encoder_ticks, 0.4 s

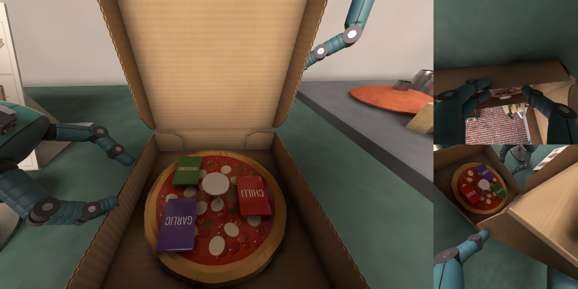R joints 101 73 -87 105 126 -53 -13, 468 -118 211, 1 56 -83, 58 67 47, 55, tips 0 -37 145, 12 35 147, -12 36 147. L joints 93 83 -117 132 -83 9 43, 330 141 65, 12 -68 -72, 99 0 16, 53, tips 0 36 145, 12 -35 146, -12 -33 147. Torso joints 470. Base. Head -1 38. Camera 193 -1 233, 79 -1 -62, -1 -100 0
3196,2877,1054,3241,3482,1442,1902,55,0,-37,145,12,35,147,-12,36,147,3106,2992,718,3552,1109,2153,2534,53,0,36,145,12,-35,146,-12,-33,147,470,0,0,2048,2038,2483

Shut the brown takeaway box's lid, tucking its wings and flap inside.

3192,2932,1048,3365,3426,1498,1911,55,0,-37,145,12,36,147,-12,35,147,3109,2989,704,3547,1077,2145,2554,60,0,36,145,12,-35,147,-12,-47,148,470,0,0,2048,2038,2483
